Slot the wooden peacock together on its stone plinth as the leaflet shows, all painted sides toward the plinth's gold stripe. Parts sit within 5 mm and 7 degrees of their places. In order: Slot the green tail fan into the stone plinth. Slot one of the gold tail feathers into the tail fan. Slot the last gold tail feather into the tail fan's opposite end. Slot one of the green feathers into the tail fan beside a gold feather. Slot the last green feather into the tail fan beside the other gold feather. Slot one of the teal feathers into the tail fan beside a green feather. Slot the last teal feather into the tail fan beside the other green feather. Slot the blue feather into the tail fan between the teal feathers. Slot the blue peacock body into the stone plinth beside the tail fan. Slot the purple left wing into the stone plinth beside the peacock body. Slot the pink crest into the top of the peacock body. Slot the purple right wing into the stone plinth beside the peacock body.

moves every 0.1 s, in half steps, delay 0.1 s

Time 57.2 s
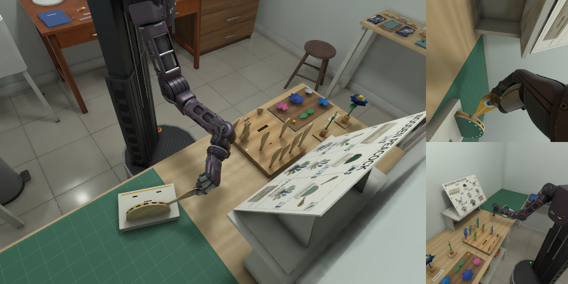C551 R502673340428556459537481409000t512533604i520542605m506544605r492536547l482535543e478648429

R489504498
R489504498
R489504498499500498500
R490504500
R490504500
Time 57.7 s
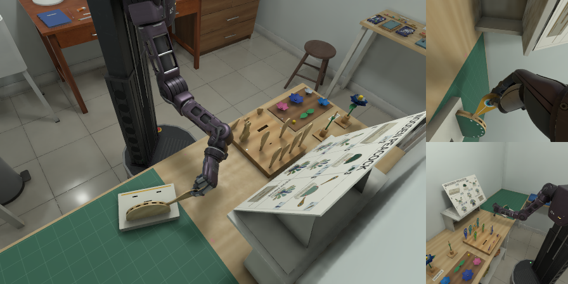C551 R500674340428556459537481409000t513533604i520542605m506544605r492536547l482535543e476648428

R490504500
R489504498
R489504498
R489504498
R490504500
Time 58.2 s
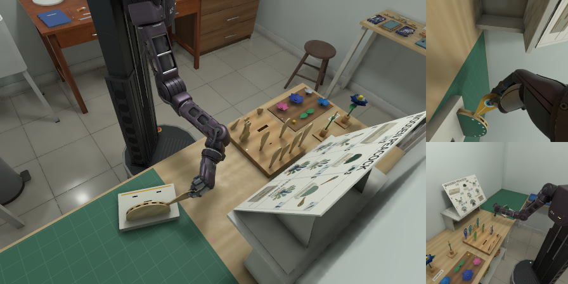C551 R498676339429556459537480409000t513533604i520542605m506544605r492536547l482535543e474649428

hold
hold
R498500501t504522490i496487494m499489494
R500498503t501500500i500499500m500499500
Rt500498500i500502500m501502500
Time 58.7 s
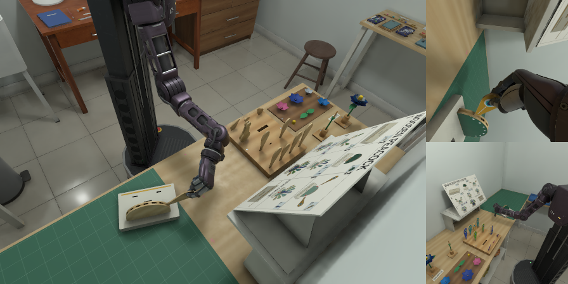C551 R497676339429557459537480409000t513532604i520543606m503544605r492536547l482535543e474649428

R502496503t500497500i500505501m503504500
R516488508t500491500i499512499m501511500r500500501l500500501
R536476515t500488500i500516499m501513500r500497503l501498502
R559464528502496496500t500492500m500509500r500498505l500499503
R574460539504492495500t500497500i500506499r500499503l501498503
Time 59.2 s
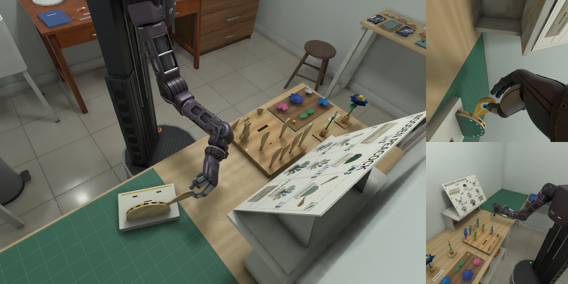C551 R502673341429557459537480409022t513521604i520555605m506556605r492534549l482534544e477648429

R585460547505490494500t500501500i500501500r500500502l500499504
R591462552505488494500i500499500r500499502
R594466555506488491500r500500502
R592470556506488491500r500500502l501500502
R592474559506488491500
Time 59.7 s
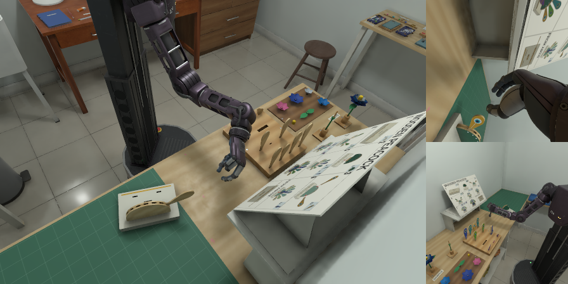C551 R524664353437563455544482412024t513521604i520558605m505558605r492533553l482533549e488646435

R592478559506486491500r500500502l500500501
R593482561506486488500
R591484562506488488500
R591488562506488488500
R591492562506486488500
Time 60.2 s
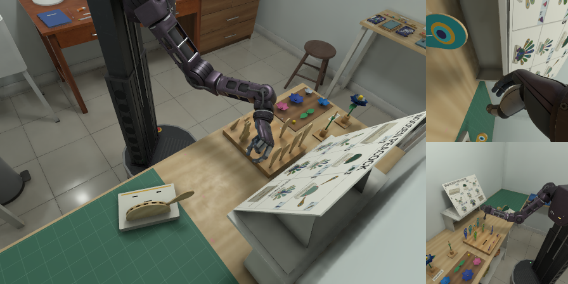C551 R548660367448571452552482416024t513521604i520558605m505558605r492533555l482532550e499640442

R591498565506486488500
R588504564506486485500
R589512566508484484500
R585518564508484484500
R577526560508484484500
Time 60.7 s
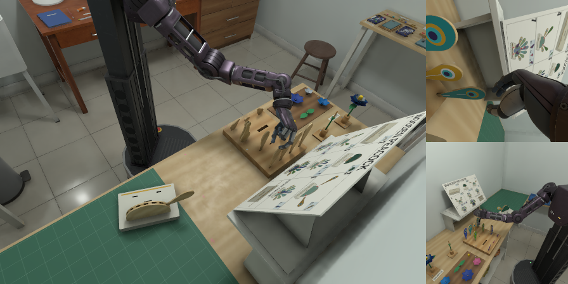C551 R571661383462579451560480422024t513521604i520558605m505558605r492533555l482532550e509632447

R564534552508486484500
R544538535505488486500
R522538519504492489500
R505540504
R498540497
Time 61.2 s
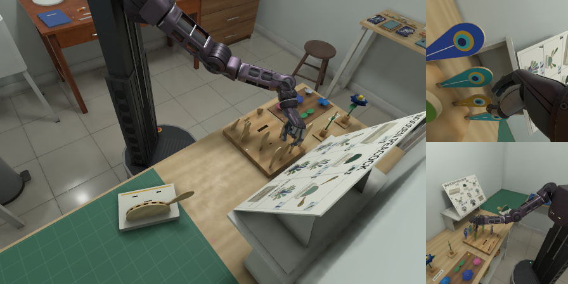C551 R584670392476584452565477427024t513521604i520558605m505558605r492533555l482532550e514626448

R496526495500498500500
hold
hold
hold
hold
Rt500504500i500496500m500495500
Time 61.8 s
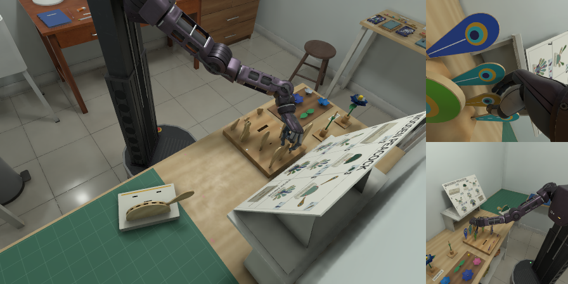C551 R584675391476584452565477428024t513521604i520558605m505558605r492533555l482532550e515625446

hold
R498496501t500504500i500496500m500495500
Rt500504500i500496500m500495500
Ri500496500m500495500
Rt500504500i500496500m500494500
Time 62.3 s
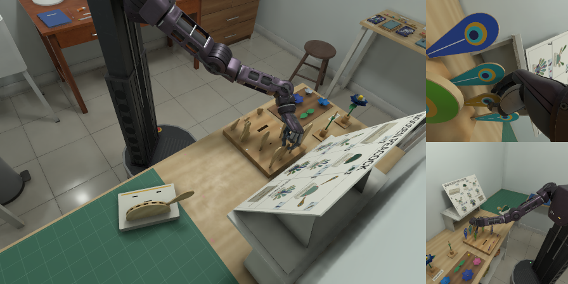C551 R584675391476584452565477428013t513526604i520552605m505551606r492533555l482532550e515625446

Rt500504500i500495500m500494500
Rt500504500i500495500m500494500
Rt500504500i500495500
Rt500499500i500495500m500499499
Rt501507498i499496499m499495497
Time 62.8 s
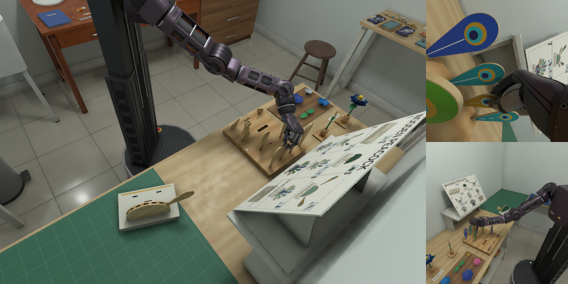C551 R584675391476584452565477428002t513530605i520545605m506544606r492533555l482532550e515625446

Rt503524489i497490495m499487492r500501498l500501498
Rt506538477i496484490m498480488r500500497l501500498
Rt507540472i495481488m499478485l501500498
Rt507538474r500500498l501500498
Rm498478484r500500498
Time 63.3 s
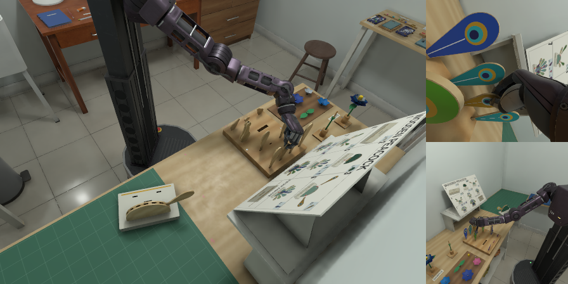C551 R584675391476584452566478428000t513533603i520543604m505543606r492533552l483533547e515625446

Rr500500498l500500498
Rt506537474i495481489r500500498l500500498
hold
Rr500500498l500501498
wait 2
Rr499501499l500501499
hold
R497492502
R497472502
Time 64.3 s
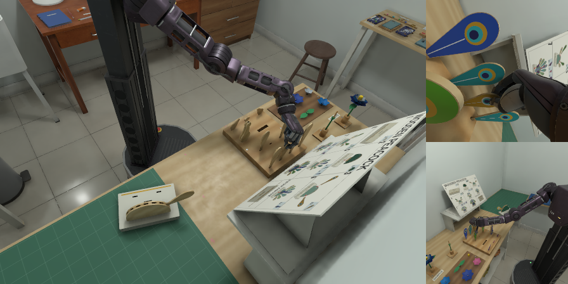C551 R584675391476584452566477428000t513534603i520544605m505544606r491534548l482535543e515625446

R497452502t505537475r500501499
R488438501502504493500
R472434499506508488500e474534512
R438444494511512484500e451554504
R412458489512514483500e436564505
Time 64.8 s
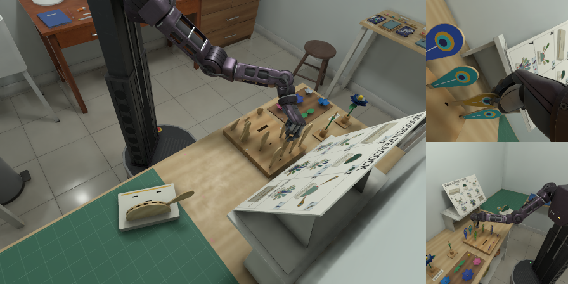C551 R580663390479587455562476425000t513534603i520544605m505543606r492535547l482535543e511630449

R390474483512516483500e429564508
R382484479512516483500e425558503
R379492475514516485500e426552501
R378498471512514486500
R380500470510514487500
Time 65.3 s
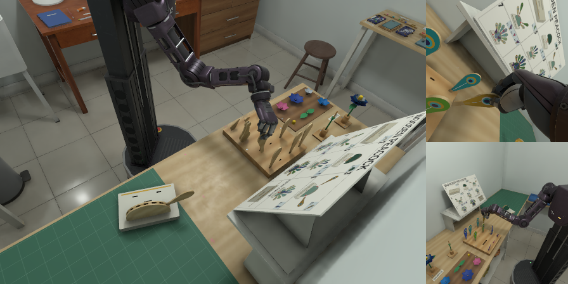C551 R551658385489594469548478415000t513534603i520544605m505543606r492535547l482535543e490648450

R379502468509514486500
R382504466509512486500
R382504463509512486500
R384504462508510487500e439518496
R384504462508510487500e443514498
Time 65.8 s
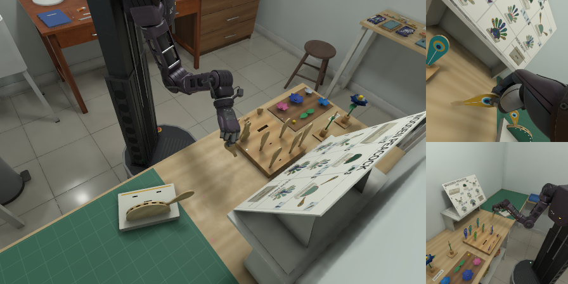C551 R521659376499597478536480409000t513534603i520544605m505543606r492535547l482535543e473654450

R386506461508508487500e442512493
R387506459508508487500
R388506457506508485500e425506473
R386504455506508485500i495481489m497477483r500501500e413502467
R388504454506508485500e390494460
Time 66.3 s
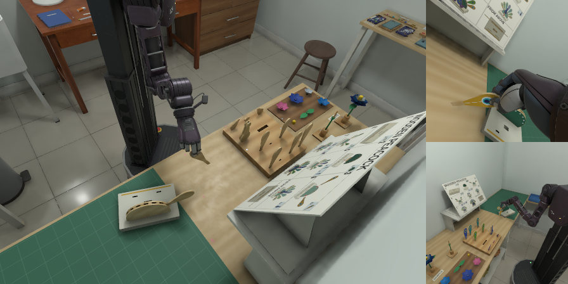C551 R493661365510598484528482406000t513534603i520544605m505543605r492535547l482535543e456657446

R388504451506508485500e369482455
R390504450505506486500e358468457
R392504449505506486500e362456463
R393504447505504484500e392456473
R395504446505504484500e424462479
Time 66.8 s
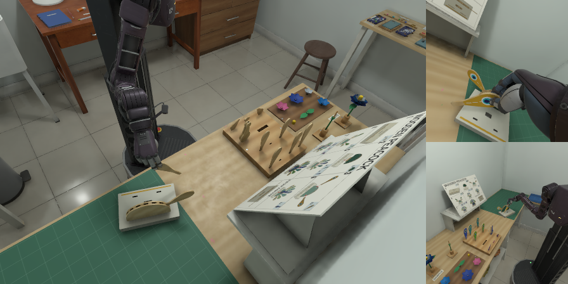C551 R469662354520597488521483404000t513534603i520543604m505543605r492536547l482535543e429651437

R396504445502504483500
R397504442502504483500
R397506439502504483500
R399506438502504483500
R402506436502504483500t504536476i495482490
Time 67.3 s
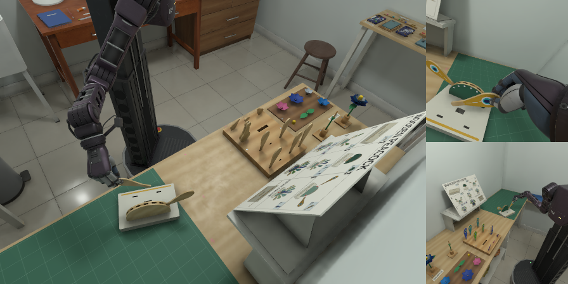C551 R442663339535593490516484403000t513534603i520543604m505543605r492536547l482535543e413642431

R407508435502504483500
R417510435502504483500
R430514440502502483500
R457518452501502484500
R482524466500502487500
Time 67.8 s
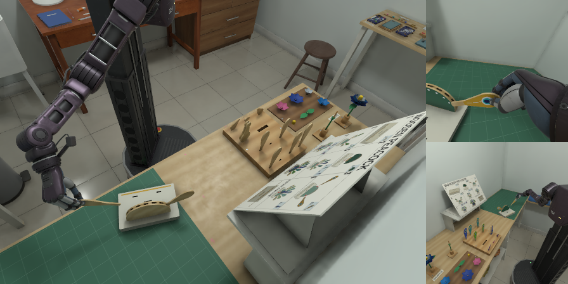C551 R421665322549587492511484402000t513534603i520544605m505543605r492536547l482535543e410630416

R511526484500500493500
R530524500
R528516507500500500500
hold
hold
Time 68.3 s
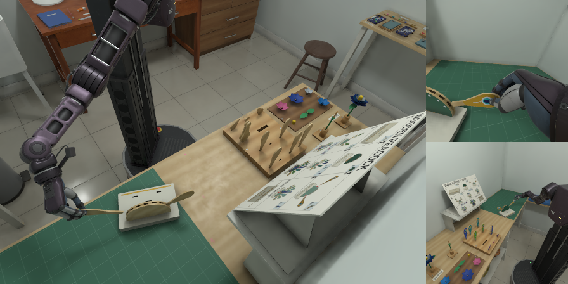C551 R424671319553584491510483402000t513534603i520544605m505543605r492536547l482535543e415628409

hold
hold
hold
R505498504
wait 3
R505498504497498500500
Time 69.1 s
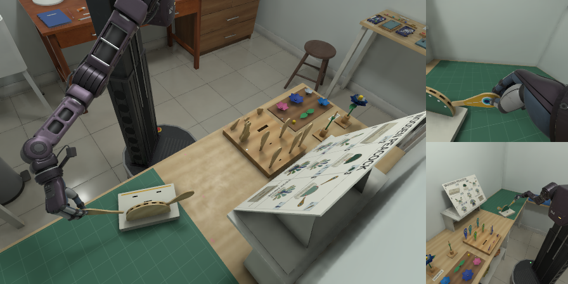C551 R424671319553584491510483402000t513534603i520544605m505543605r492536547l482535543e415628409

R510498503491496502500
R514500502488492501500
R515502504491494502500
R514502505
R510504503m497476482
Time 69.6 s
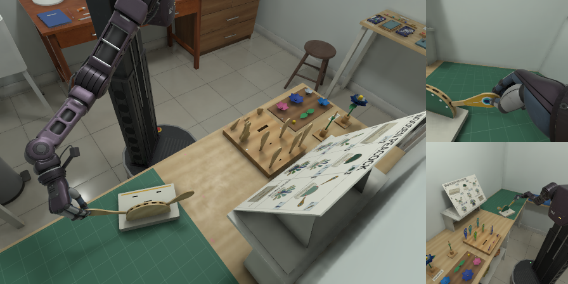C551 R426671319553584488514478404000t513534603i520544605m505543605r492536547l482535543e417630409

R508504501
R508502501
R508502504
R508500507
R509502506
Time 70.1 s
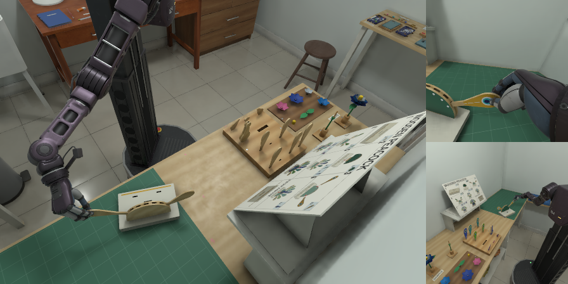C551 R428672319553584488514477404000t513534603i520544605m505543605r492536547l482535543e417630410

R511502504
R511502504
R511502504
R511504504
R512504503
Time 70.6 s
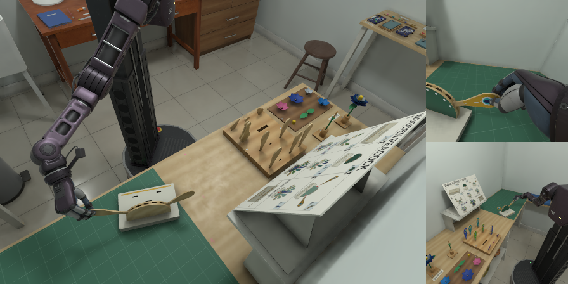C551 R429673320553584488514478404000t513534603i520544605m505543605r492536547l482535543e418632411

R514506505
R514506505
R512506506
R512504506
R514504505
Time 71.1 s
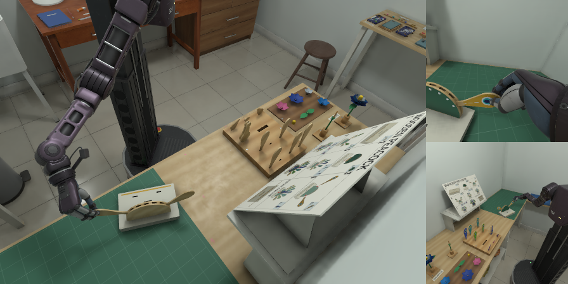C551 R431674321553584488514478404000t513534603i520544605m505543605r492536547l482535543e419633412

R514504505
R514504505
hold
R504498502
hold
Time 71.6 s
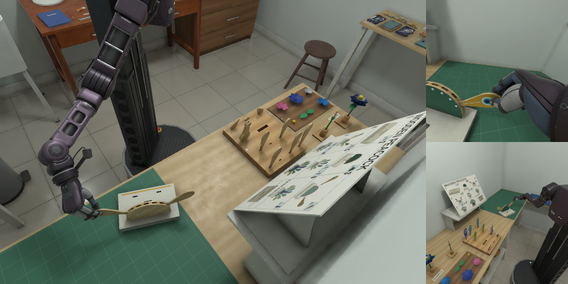C551 R432675321553584488514478404000t512534603i520544605m505543605r492536547l482535543e419634413

R503500500
hold
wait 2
Rt504535478i496483491m497477483
R501498502t501518492i498492496m499488493
Rt500499500i501500500m499500500
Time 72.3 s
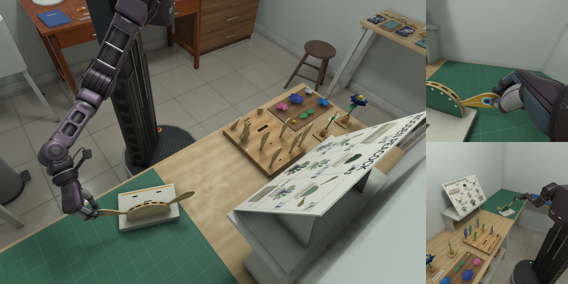C551 R432675321553584488514478404000t512534603i519544605m505543605r492536547l482535543e419634412

Rt500498500i501502500m500502500
R498494501t500497500i500504500m501504500
R486484501t500490500i500511500m501514499r500500501l500500501
R476472501t500487500i500512500m501514499r500497503l501498502
R488466504498496501500t500492501i500508501m500509500r500498505l500498504
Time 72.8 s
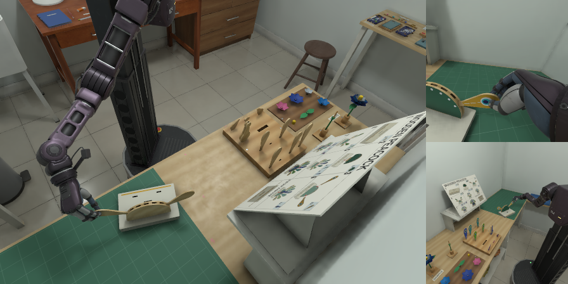C551 R430673321553584488514478404014t513526604i520552605m505553605r492536548l482535544e417632412

R513466510498492504500t500498500m500502500r500499503l500499503
R550466523499488506500t500501500i500501500r500500502l500500502
R578462534499486506500t500501500r500500502l500500501
R598460544498486504500l500500501
R604462549498486504500r500500502l500500501
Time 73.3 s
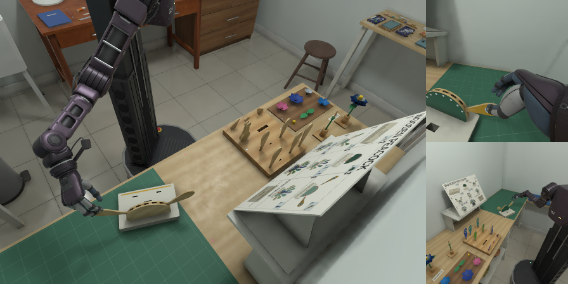C551 R439664325551586492523477405024t513521604i520558605m505558605r492534553l482533547e416636418

R606466551500488503500r500500502l501500501
R608468551500488503500l501500501
R610472553498488501500l500500501
R609476556500488503500r500500501l500500502
R608480557500490503500l500500501
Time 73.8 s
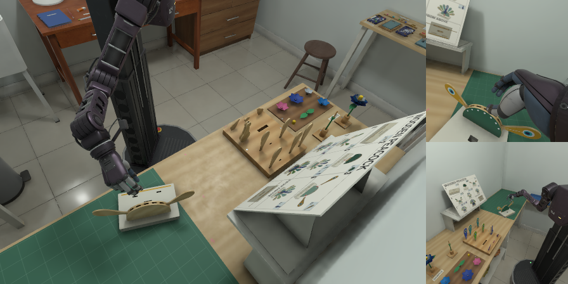C551 R463657337548587495532477408024t513521604i520558605m505558605r492534555l482533549e418640423

R608482557500490503500e540524507
R609486559500490503500
R607488560500492503500
R606492561500492503500
R605494564500492503500
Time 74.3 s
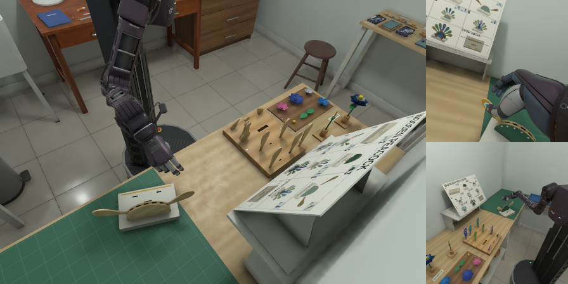C551 R489653351546589499540478411024t513521604i520558605m505558605r492533556l482533550e428646425

R605496564
R606498565500494503500
R603502565500494503500
R602506566500494503500
R602508566501494502500
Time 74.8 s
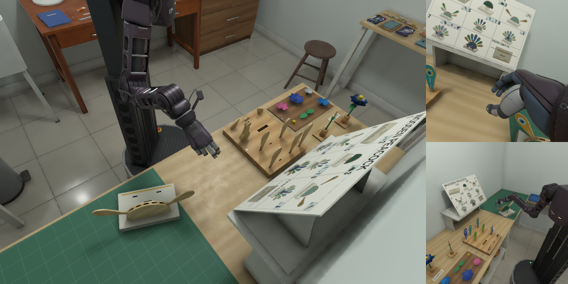C551 R518653368543590501546479414024t513521604i520558605m505558605r492533556l482533550e446652429

R600512567501494502500
R599514569
R598518571500496503500e563504528
R598520571e554498515
R594526569e544494502
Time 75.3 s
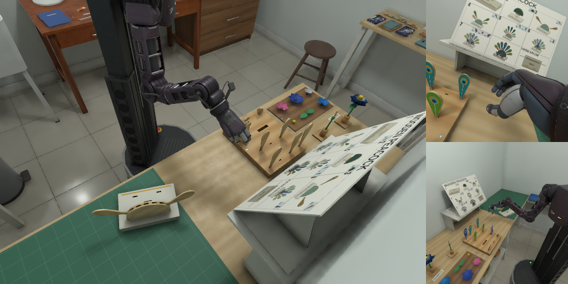C551 R543657385541591503549480415024t513521604i520558605m505558605r492533556l482533550e463654435

R587530567501498502500e543496508
R579532563e541494504
R561534552e531494504
R540534533e514496499
R520538517500500500500e503498498
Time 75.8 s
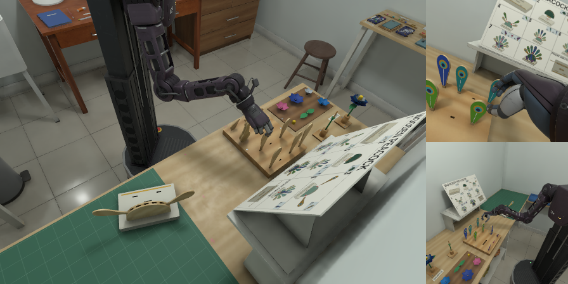C551 R561664399540592503550481416024t513521604i520558605m505558605r492533556l482533550e471652436

R510540507e496500491
R504528502e494500492
R501512502
hold
hold
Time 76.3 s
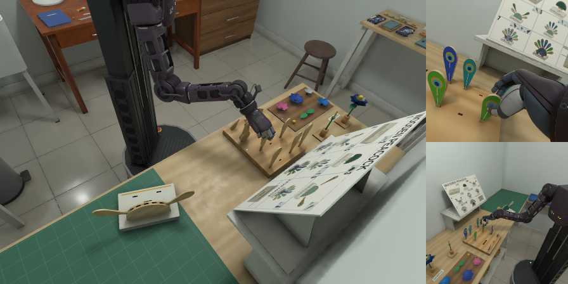C551 R565672401540592503550481416024t513521604i520558605m505558605r492533556l482533550e471652435

R498498501
hold
hold
R497498500
hold
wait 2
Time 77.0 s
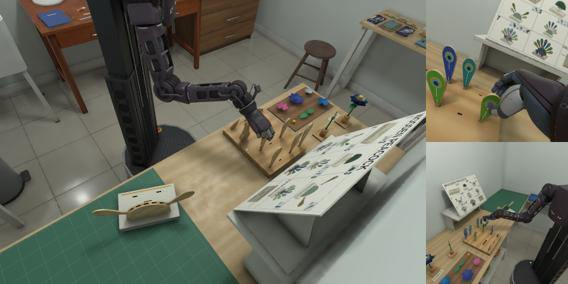C551 R564672401540592503550481416024t513521604i520558605m505558605r492533556l482533550e470652435

hold
Re492494476
Re487486452
Re484480439
Re487478442
hold
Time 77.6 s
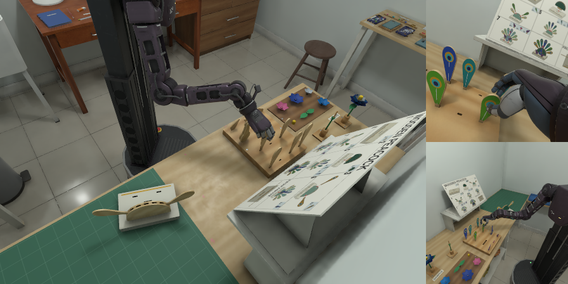C551 R564672401540592503550481415024t513521604i520558605m505558605r492533556l482533550e468650428

hold
hold
hold
hold
R498502501t500504500i500496500m500495500
R500502503
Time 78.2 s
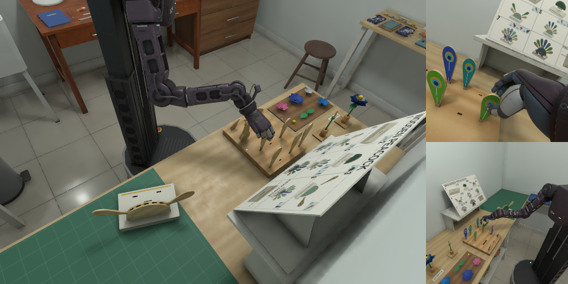C551 R564672401540592503550481416022t513522604i520557605m505557605r492533556l482533550e467648424

Rt500504500i500496500m500495500
Rt500504500i500495500m500495500
Rm500495500
Rt500504500i500495500m500495500
Rt500504500i500495500m500495500
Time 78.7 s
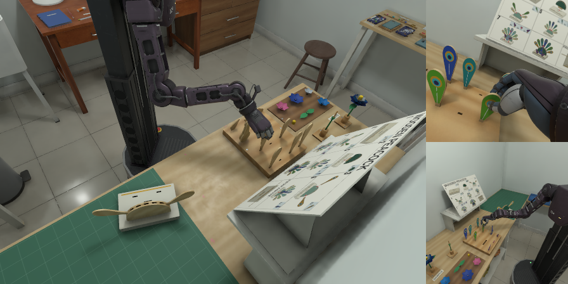C551 R564672401540592503550481416010t513527604i520550605m505549605r492533556l482533550e468648424

Rt500504500i500495500m500495500
Rt500504500i500495500m500495500
Ri499495500m500499500
Rt501516494i498493497m499492495r500500499l500500499
R500496503t504531483i496486492m498485490r500500497l500500498
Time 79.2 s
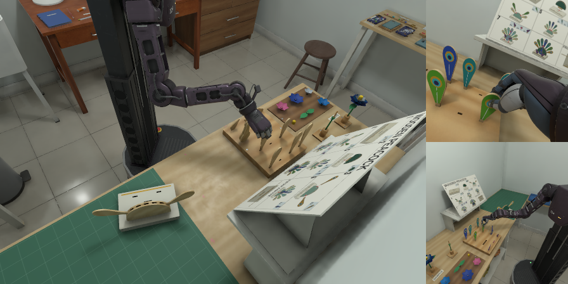C551 R564672401540592503550481416000t513531605i520544606m505544606r492533555l482533550e468648424

R500478503t507540472i495481488m498479485l501500498
R498454501t507538473l501501498
R490434493502500499500i495479488m497478485r500500498l501501498
R480426483502502496500t507537474r500500498l500500498e490484467
R459426466504504492500r500500498l500500498
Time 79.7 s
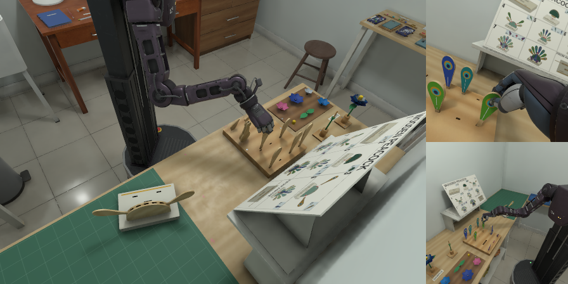C551 R562661399541591504550481415000t513534603i520544605m506544605r492534552l482534546e467647420

R439432448506506488500
R423442437508508487500r500500498l500500498
R415448433508508487500
R413456433508508487500
R413464433509508486500r500501498l500501499
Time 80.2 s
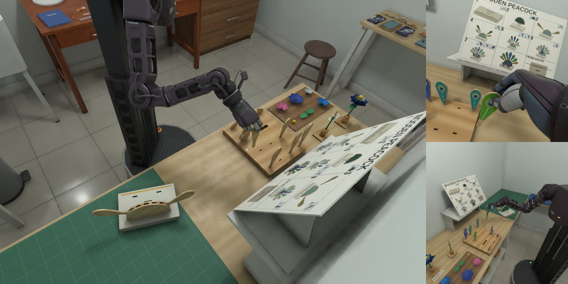C551 R547647386550586506543482412000t513534603i520544605m506544605r492533549l482533544e455643412

R410470433509508486500
R408472434508508487500
R405478433506508485500
R405480433506510485500m497477484r499501499l500501499
R404484435508510487500
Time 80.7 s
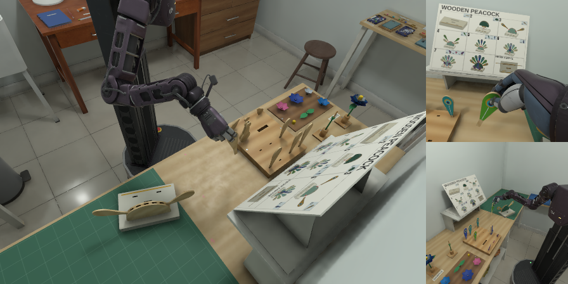C551 R524640369561578509535483408000t513534603i520544605m506544605r492534548l482535543e434639410

R403488437508510487500
R402492439508510487500
R402496439506510485500
R400498440506508488500
R400502440506508488500
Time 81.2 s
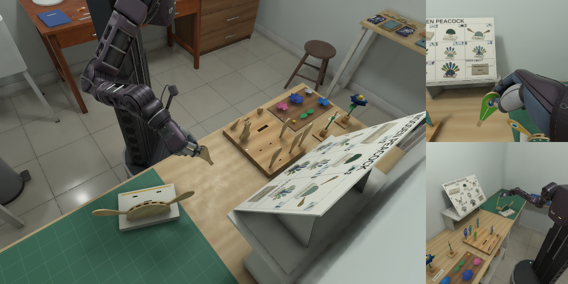C551 R499637352571570509526486404000t513534603i520544605m505544605r491535547l482535542e417634415

R400504443506508488500
R400508447506510488500
R399510448506510488500
R400514450506508488500
R398518451506508488500
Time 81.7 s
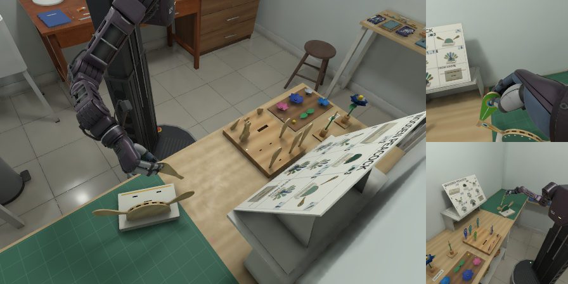C551 R471639336579560507517489402000t513534603i520544605m505544605r491535547l482535542e408629418

R398522454504508489500
R398526457503510490500
R400530460504508492500t506536475r500501500
R401536464504508492500
R406538468504508492500
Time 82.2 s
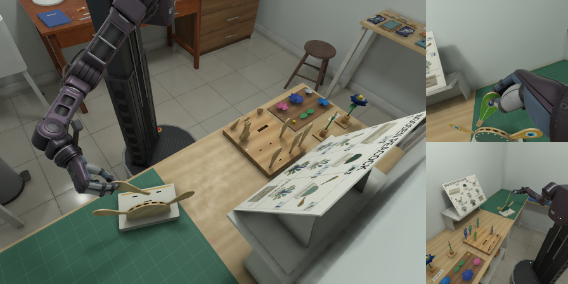C551 R447645326585553504510492401000t513534603i520544605m505544605r491535547l482535542e409628415

R419542475502508493500
R439540486
R469538496500504500500
R494532502
R505518504
